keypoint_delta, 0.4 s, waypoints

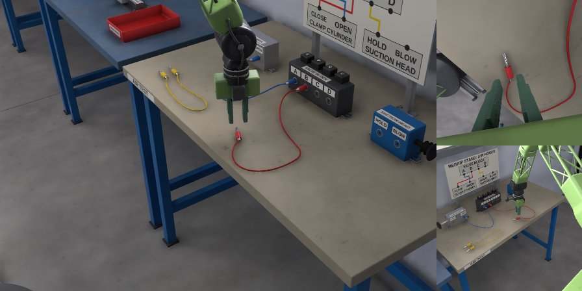R 13 800 1225, 0 100 1, 99 0 10, 26. Base. Camera 853, -3 58 81, 100 5 0

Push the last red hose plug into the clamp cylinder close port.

R500554496500500501500500501 B500500500
